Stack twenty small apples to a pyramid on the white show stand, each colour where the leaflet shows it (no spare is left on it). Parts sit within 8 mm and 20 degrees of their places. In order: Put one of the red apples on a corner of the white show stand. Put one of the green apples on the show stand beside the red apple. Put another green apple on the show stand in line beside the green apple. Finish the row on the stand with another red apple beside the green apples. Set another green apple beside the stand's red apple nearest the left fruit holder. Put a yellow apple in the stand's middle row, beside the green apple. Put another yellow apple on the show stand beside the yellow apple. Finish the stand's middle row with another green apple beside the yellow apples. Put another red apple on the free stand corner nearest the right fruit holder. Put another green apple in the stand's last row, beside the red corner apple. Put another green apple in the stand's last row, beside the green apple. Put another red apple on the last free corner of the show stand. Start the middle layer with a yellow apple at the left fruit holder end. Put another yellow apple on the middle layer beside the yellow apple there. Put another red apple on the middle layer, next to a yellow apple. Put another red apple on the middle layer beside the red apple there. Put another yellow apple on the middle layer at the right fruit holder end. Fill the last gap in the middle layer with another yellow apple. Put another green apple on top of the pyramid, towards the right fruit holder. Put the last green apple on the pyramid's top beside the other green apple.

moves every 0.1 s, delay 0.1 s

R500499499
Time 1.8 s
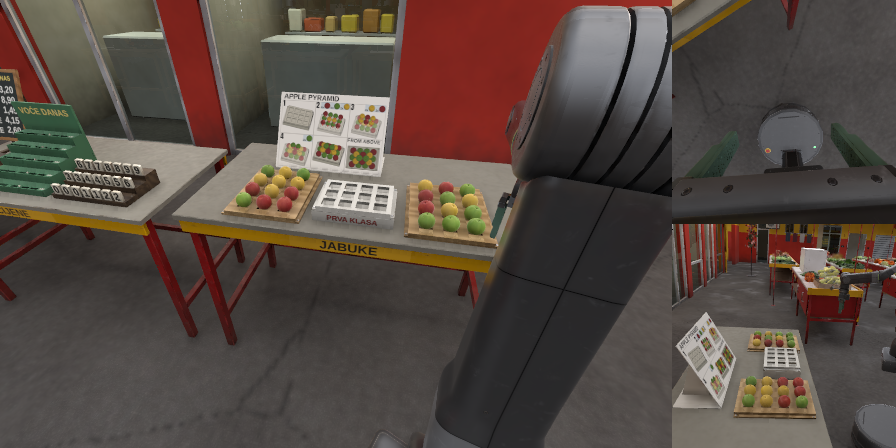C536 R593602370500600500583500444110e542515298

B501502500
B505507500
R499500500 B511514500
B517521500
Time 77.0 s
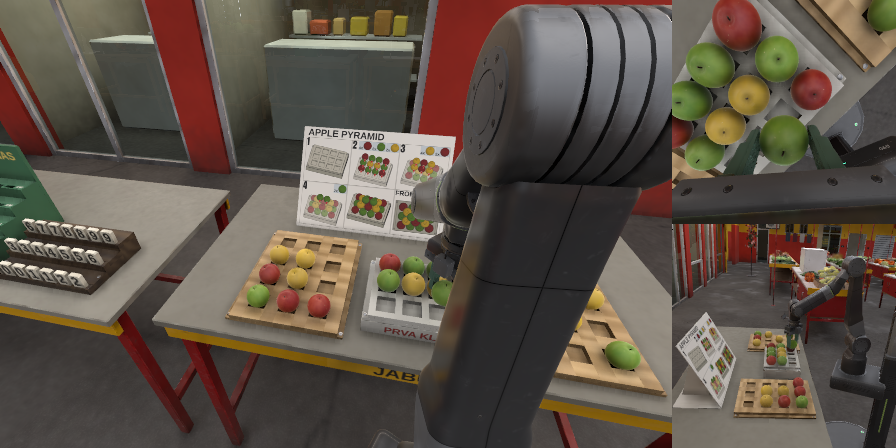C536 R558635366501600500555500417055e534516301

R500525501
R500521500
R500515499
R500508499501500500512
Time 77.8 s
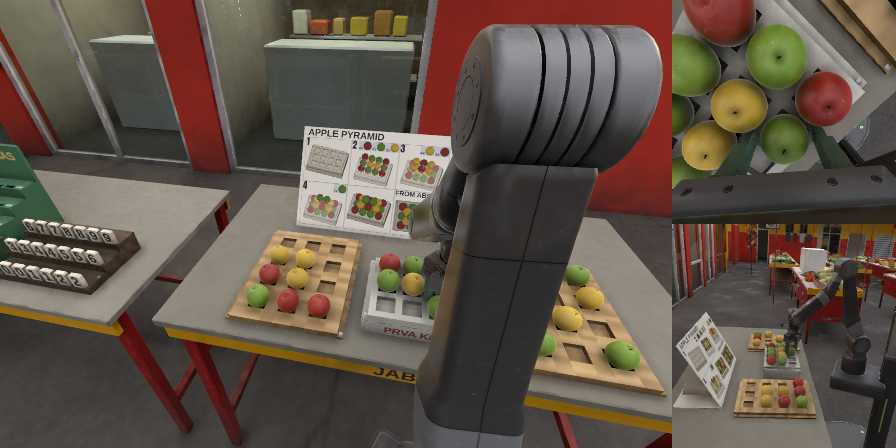C536 R558646366500600500555500417067e535518309

hold
R500498499
R501487499
R504475498
R515468495
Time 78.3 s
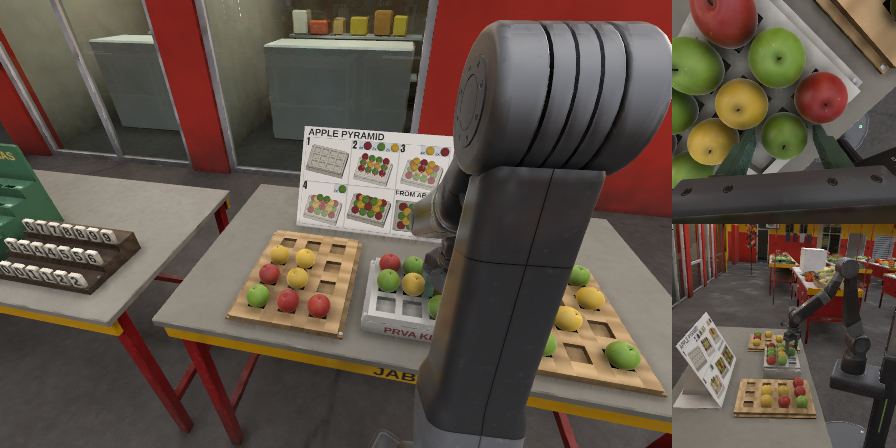C536 R559641366500600500555500417067e535517304

R527467492
R539475488
R548484486
R552494485
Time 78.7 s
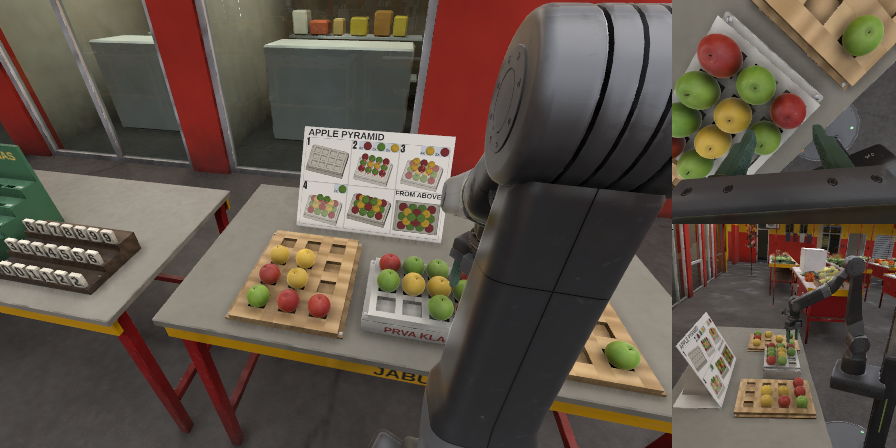C536 R575629361499600501555501417067e538515297

R552501485
R552507485
R551511485
R546518486
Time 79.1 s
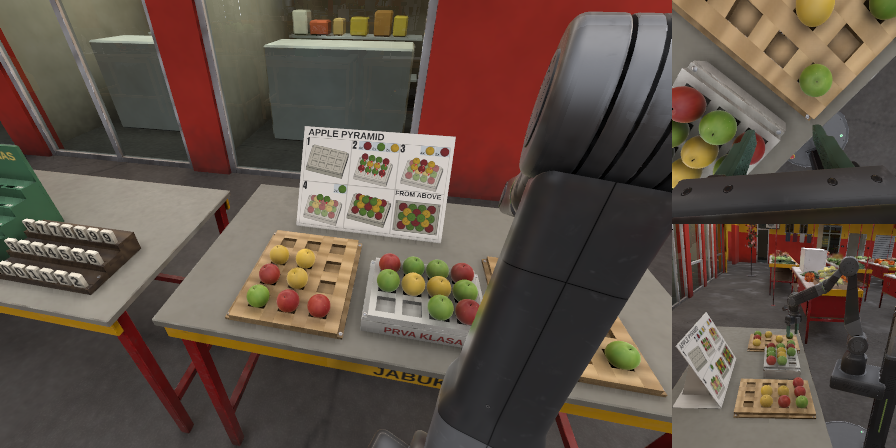C536 R598632355499600501555501417067e547517301

R539523488
R526525492
R514523496
R505514498
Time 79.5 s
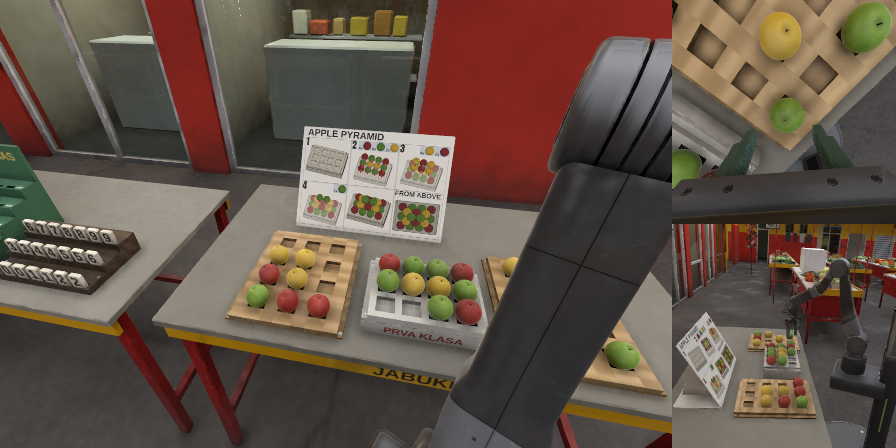C536 R610642351499600500555501417067e557521308

hold
R499500499
hold
hold
hold
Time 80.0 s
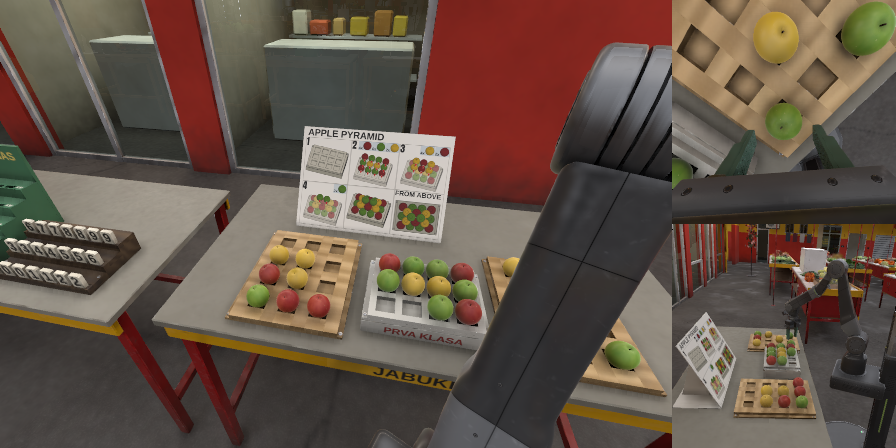C536 R610643351500600500555500417067e557521309

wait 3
R498513500
R498526499
R499528499500501500500
R499523499
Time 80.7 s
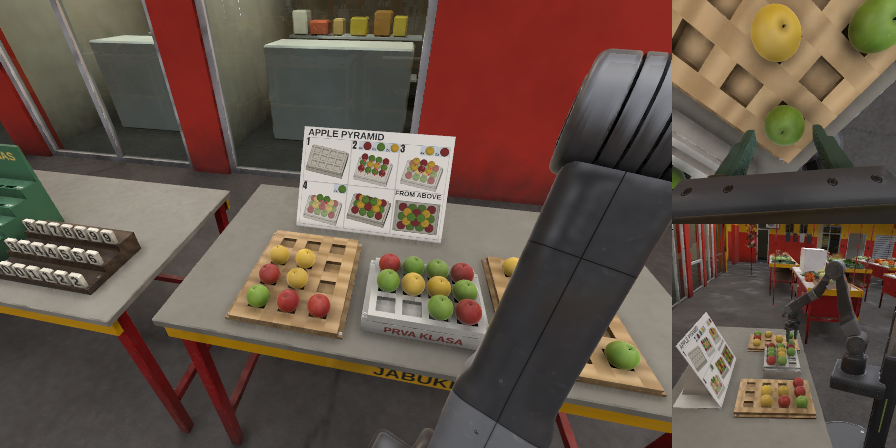C536 R610651351500600500555500417067e561524314

R499515500500500499500
R500509500
R499504499
hold
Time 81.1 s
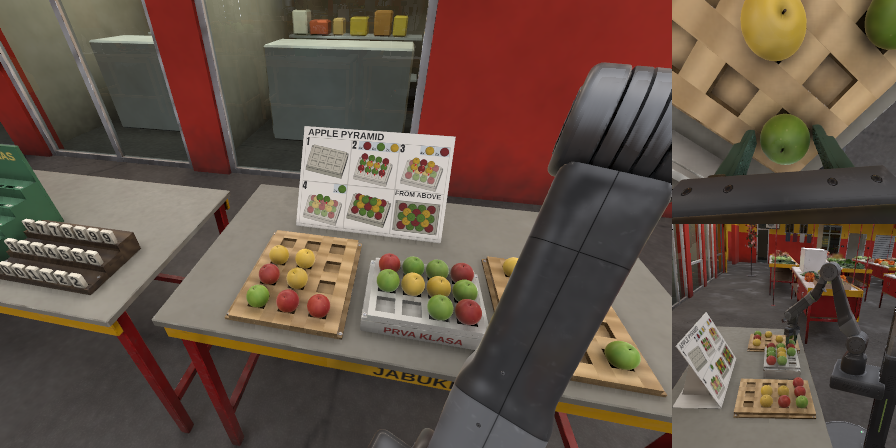C536 R610657351500600500555500416067e563526317

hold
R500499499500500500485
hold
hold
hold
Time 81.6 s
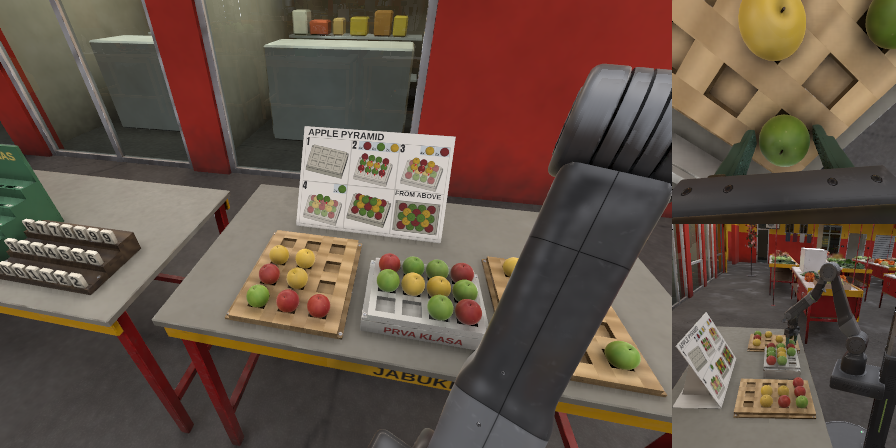C536 R610657351500600500555500416057e563526317

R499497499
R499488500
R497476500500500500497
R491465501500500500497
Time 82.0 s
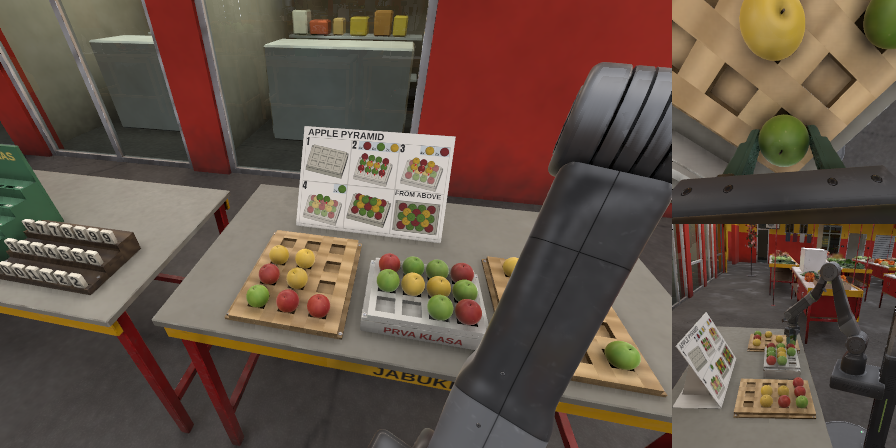C536 R610654351500600500555500416055e560524314

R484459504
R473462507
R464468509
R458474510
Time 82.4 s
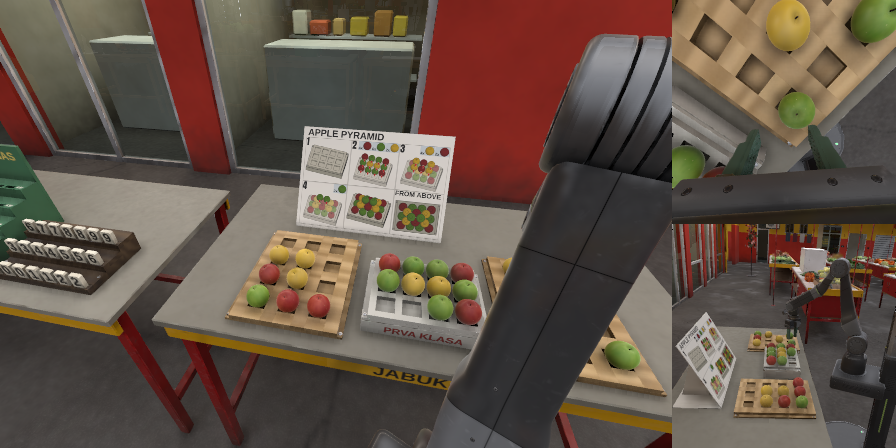C536 R601637354500600500555500416052e548518303

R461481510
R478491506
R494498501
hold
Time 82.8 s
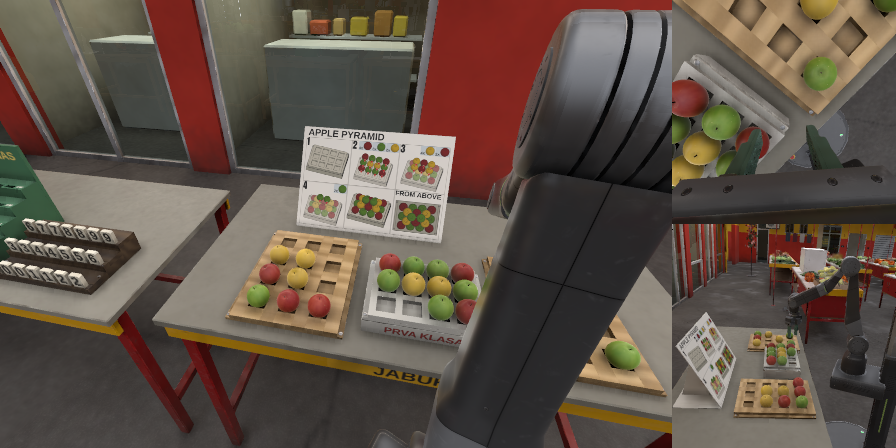C536 R588630357501600500555499416052e543516299

R501499499500500500515
R508498497
R516496495
R525495493
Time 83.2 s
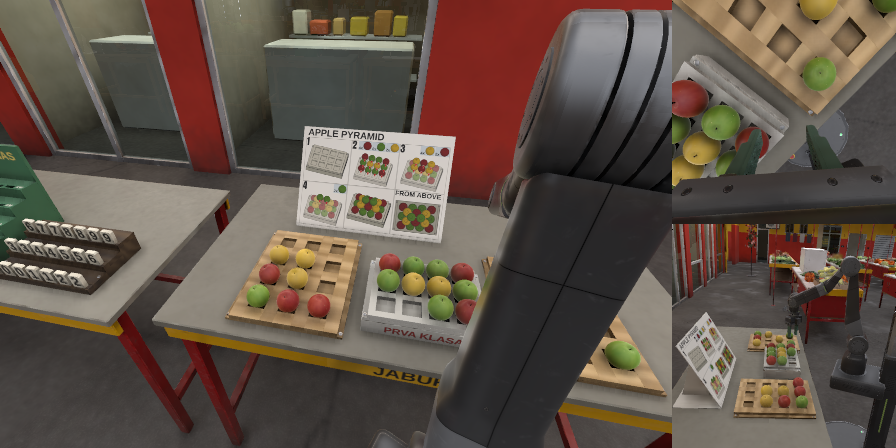C536 R591630356501600500555500416053e544516299

R530494492
R532494491
R531495491
R525499492500500500500
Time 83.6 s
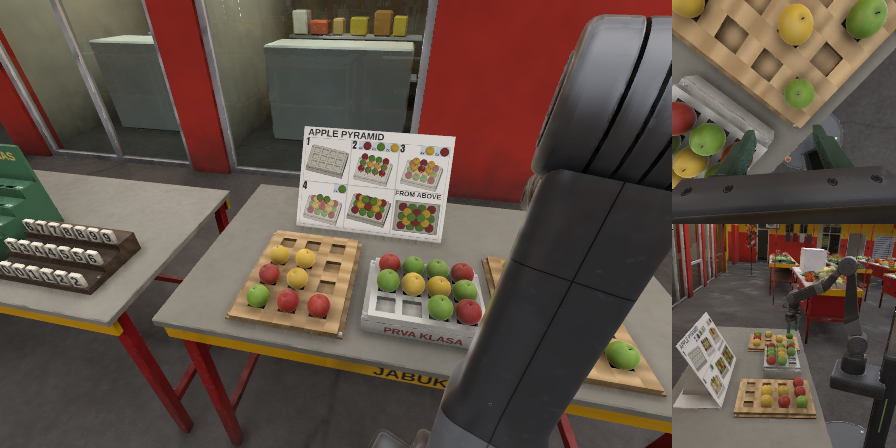C536 R604627353500600500555500416067e549517300

R517502494
R508502497
R502500499
hold
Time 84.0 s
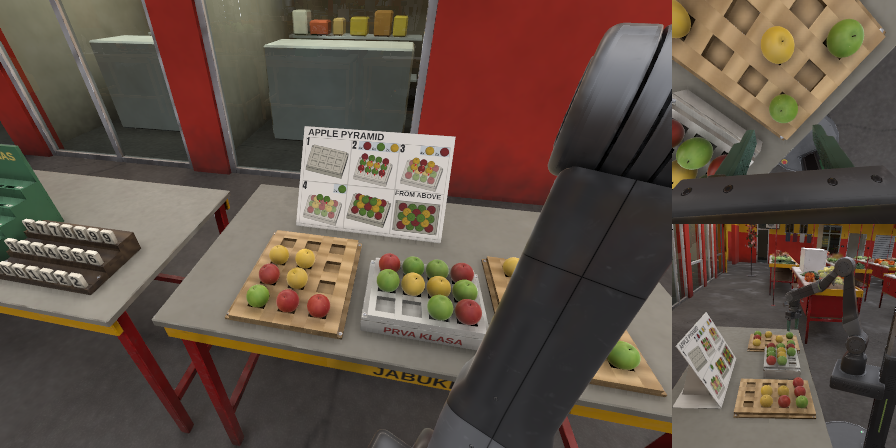C536 R610628351500600500555500416067e551518301

hold
R499508500499500500500
R499517501497500501500
R500524503495500501500
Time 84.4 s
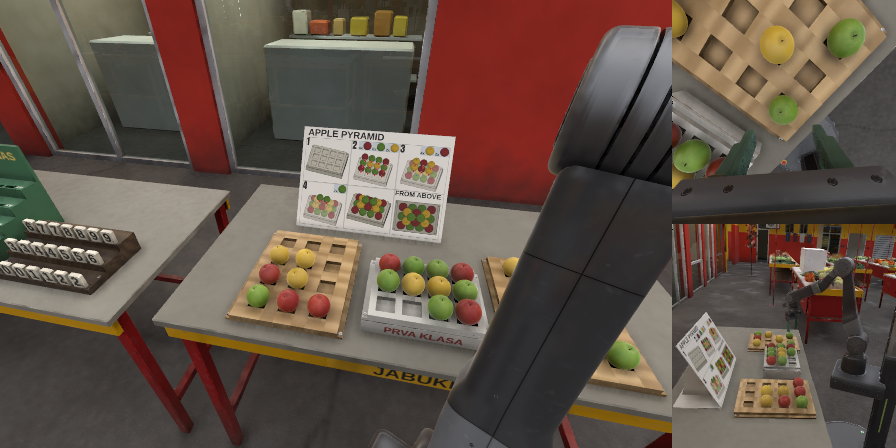C536 R610632351499600498555499416067e553519304

R500527503494500501500
R499525501495500500500
R499518500497500500500
R499509499
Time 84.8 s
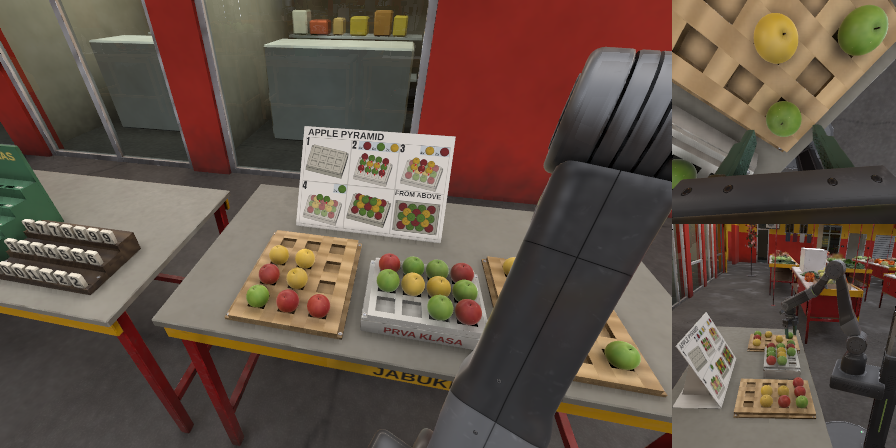C536 R610642352498600490555493417067e558523313

hold
hold
hold
hold
R499512498
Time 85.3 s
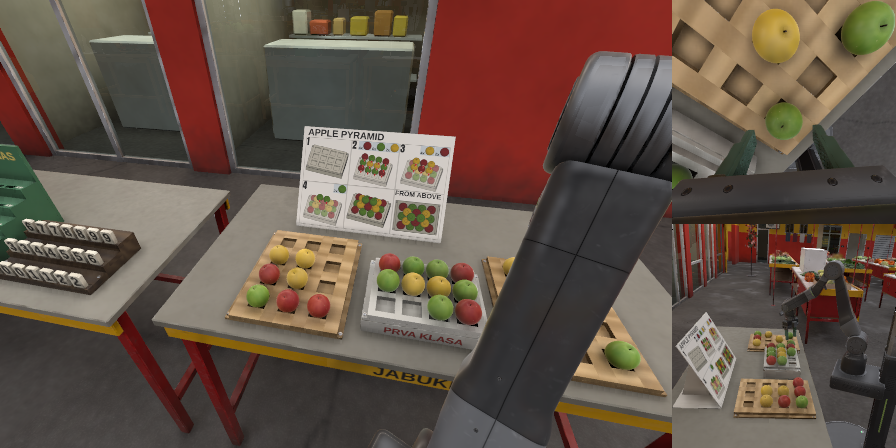C536 R610643352498600490555493417067e559523313

R499524497
R499526497
R499522497
R499515498
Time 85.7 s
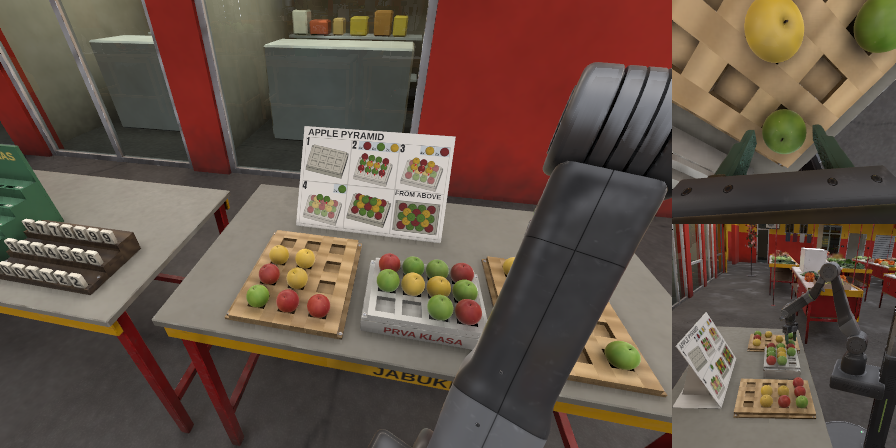C536 R610654351498600490555493417067e563527318

R499509498
R499504499
hold
hold
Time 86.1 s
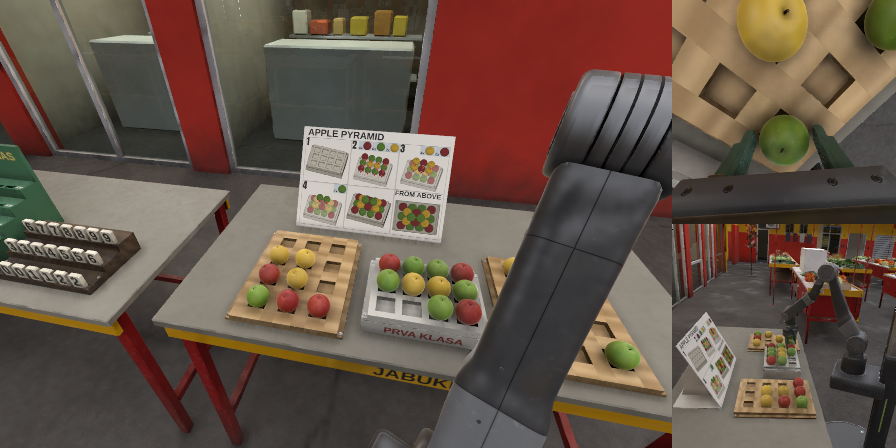C536 R610657351498600490555493417067e564528320

R499499499501499500485
hold
R500499499500500500500
hold
hold
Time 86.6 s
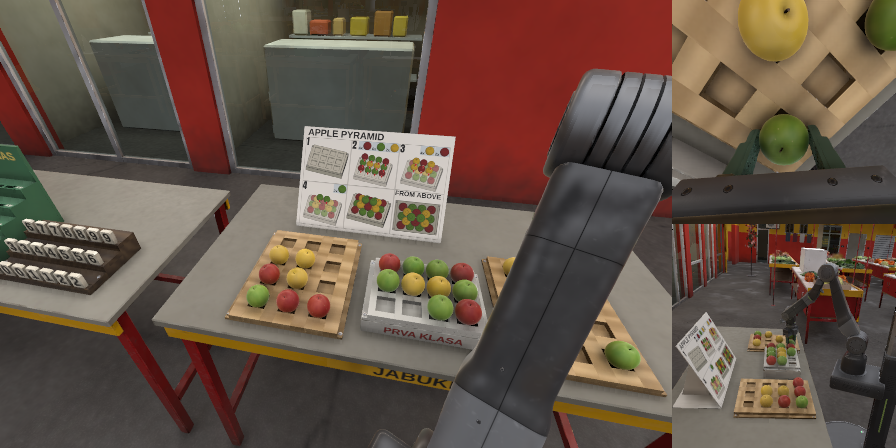C536 R610656351498600491555493417055e564527319

hold
R499493500500500500497
R499482501500500500497
R496470501500500500497
R491459502501500499497
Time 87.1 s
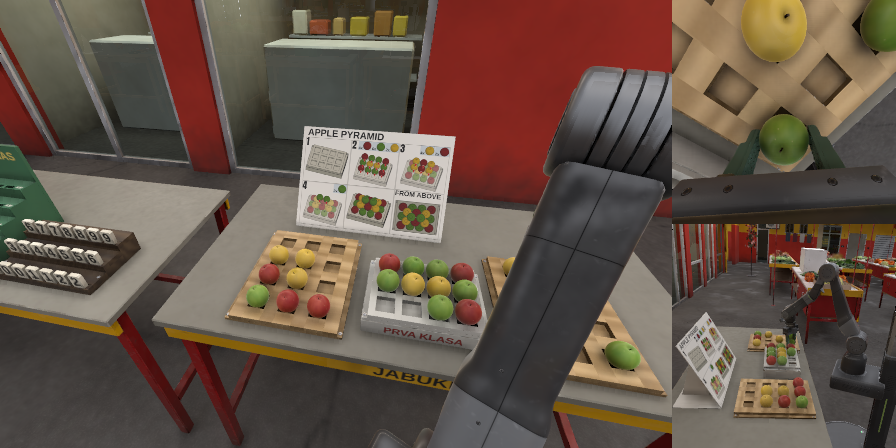C536 R610651351498600491555493417055e560525315

R483457505501500499497
R472461508501500500500
R463469511501500500497
R457476511502500500497
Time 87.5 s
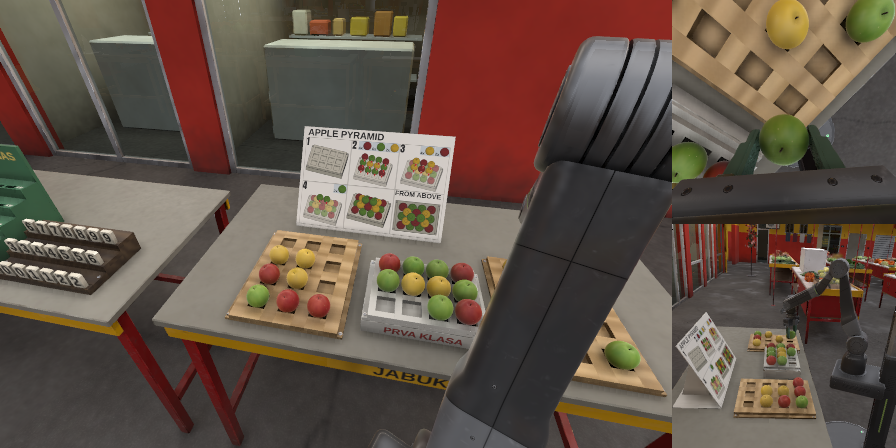C536 R600634354499600492555494417055e548518305

R454483511502500500497
R452488511502500500497
R450492512502500501497
R450496512503500501497
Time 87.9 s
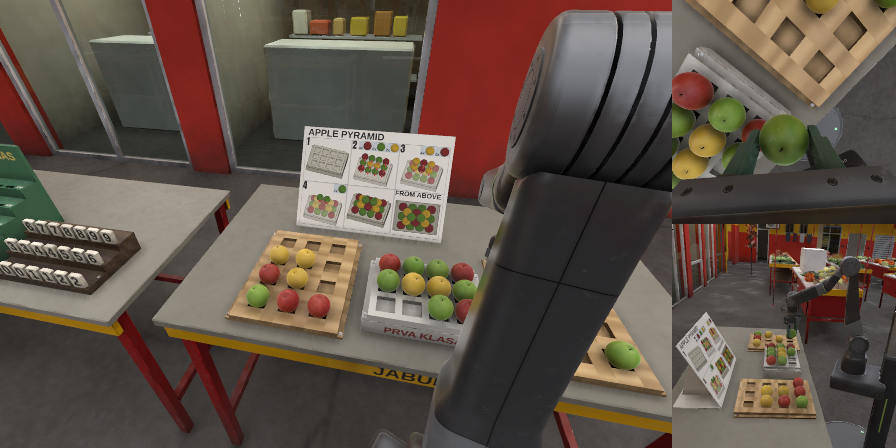C536 R580627360500600495555496417055e539515297

R450499512503500500497
R450502511502500500497
R452506511502500501497
R454510511502500501497
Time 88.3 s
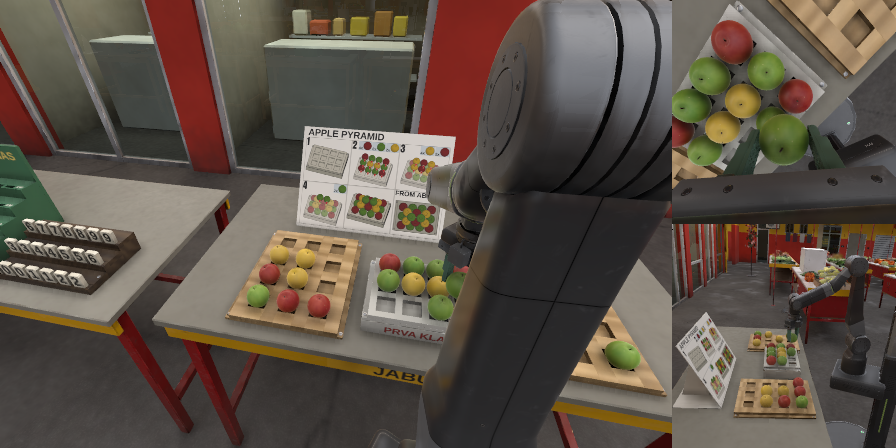C536 R558627365501600499556498417055e533514295

R462513509501500500497
R474516506
R486513503501500501500
R495506500
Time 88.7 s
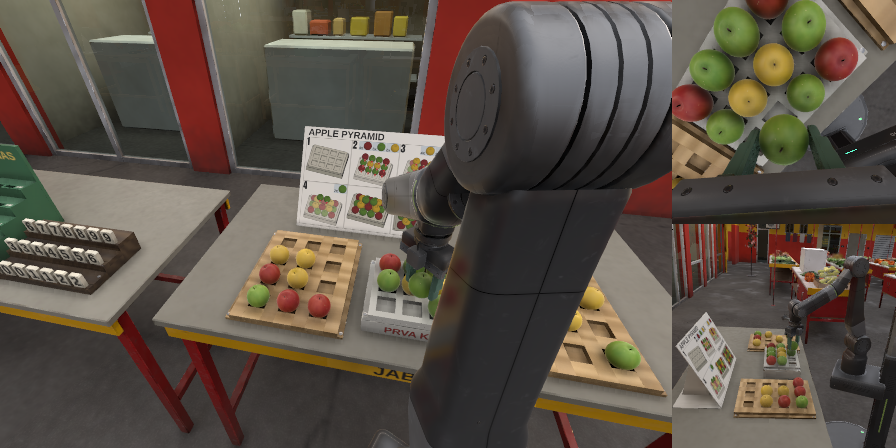C536 R544633369501600499556499417055e531515299

hold
hold
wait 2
R501500500500500500497
R501500500500500500497
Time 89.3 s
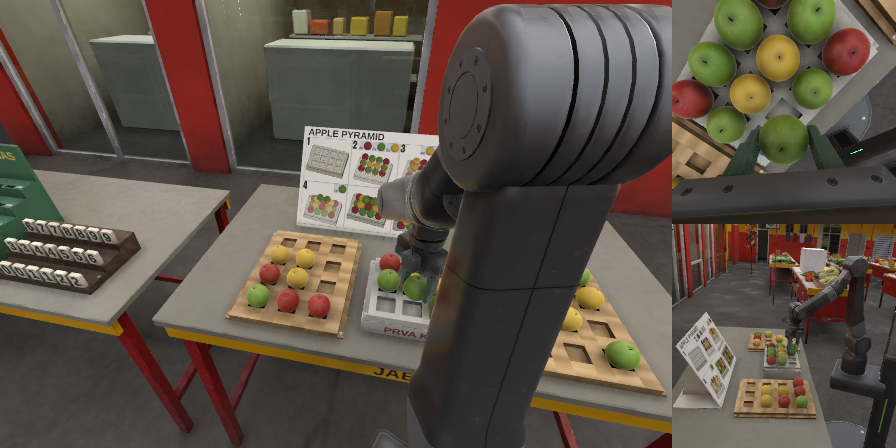C536 R543633369500600500556500417055e530515299

R501500500500500500497
R501499499500500500497
R501499499500500500497
hold
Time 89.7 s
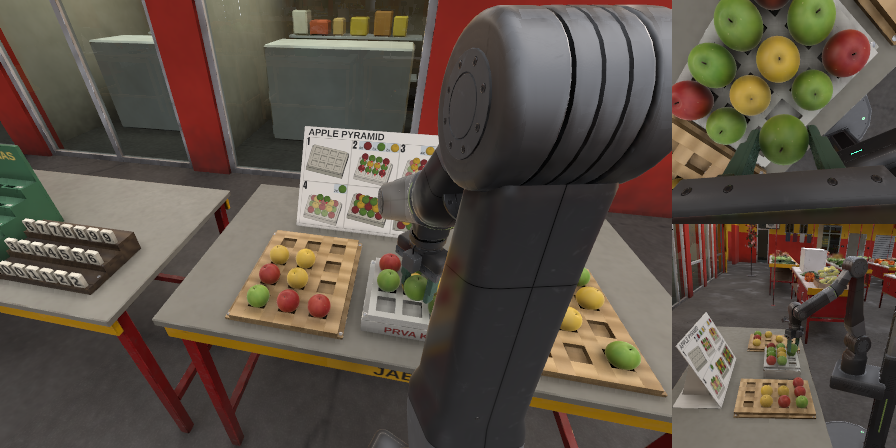C536 R543633369500600500556500417055e530515299

R500500499500500500497
R500499499500500500497
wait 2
R500500500
R500502500500501500497
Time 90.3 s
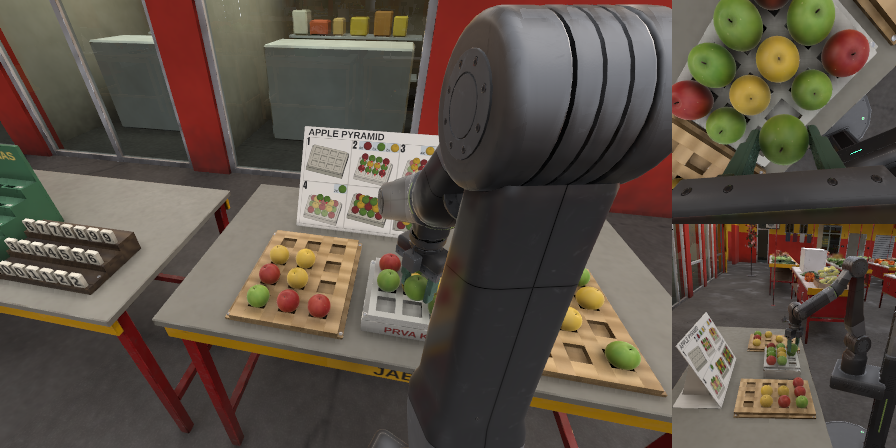C536 R543633369500600500556500417055e530515299

R500512500
R500523500
R500526500
R500522499
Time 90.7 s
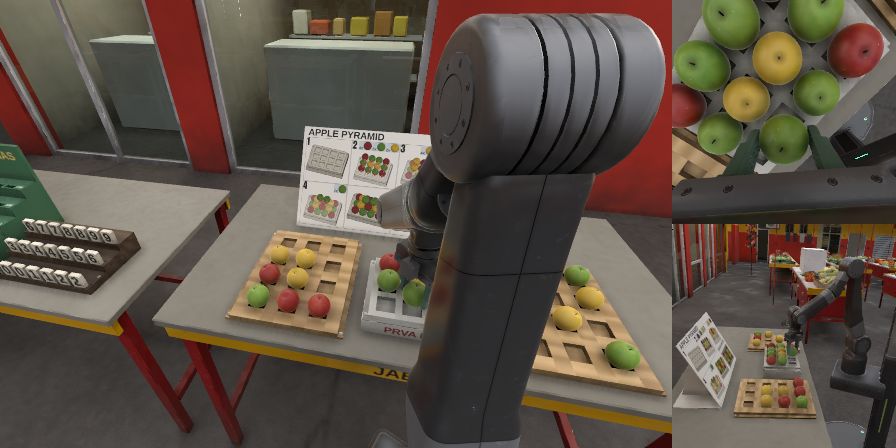C536 R543642369500600500555500416055e530517306

R500514499
R500508499501500500512
R501504499
hold
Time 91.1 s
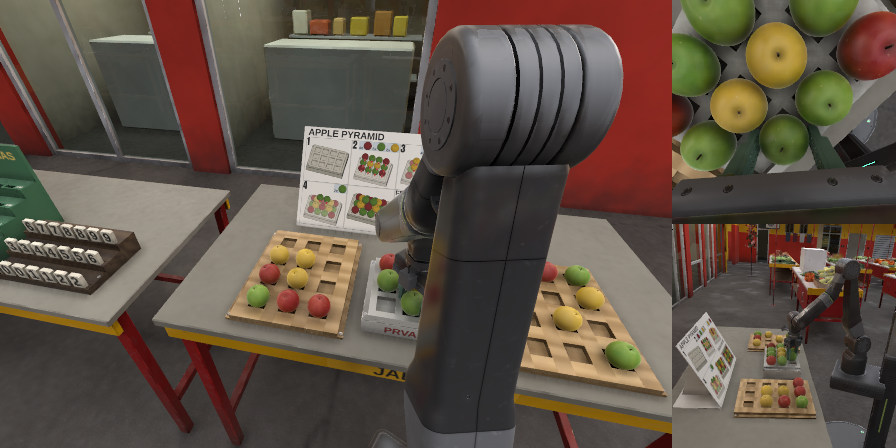C536 R543647369500600501555500416055e530518309

hold
hold
hold
R500497499
R499487500
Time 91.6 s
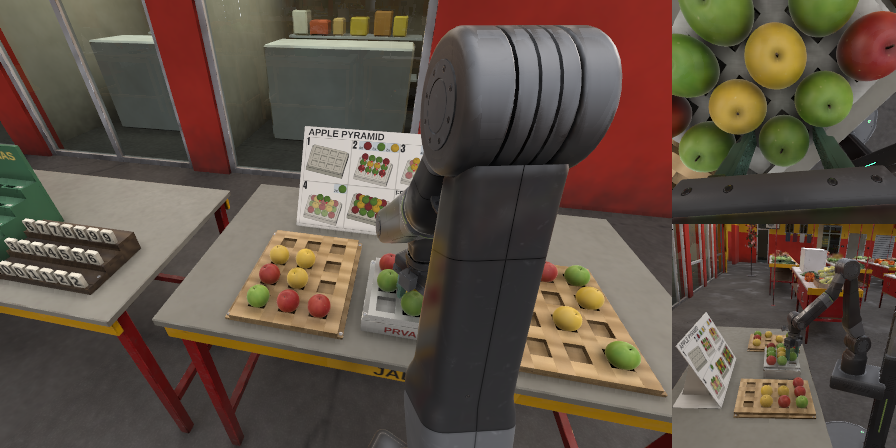C536 R543647369500600501555500416067e530518309

R498475500
R490466500
R478463501
R464473503
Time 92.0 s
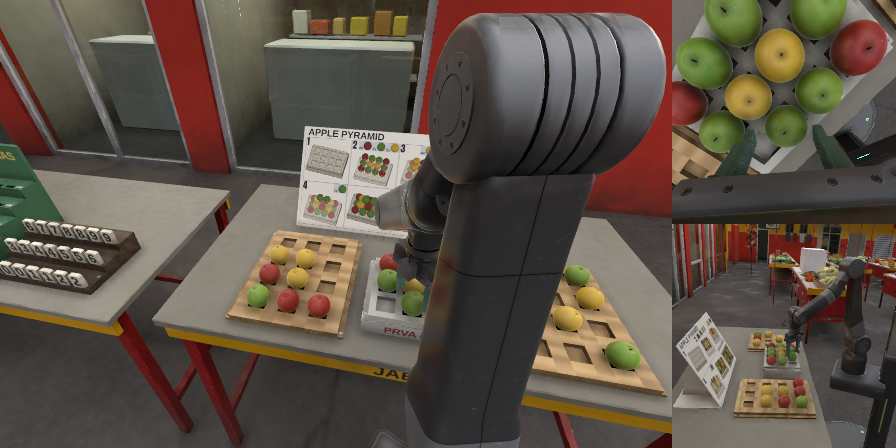C536 R540635370500600501555501416067e529515298

R453487506
R449499507
R448506506
R448512506
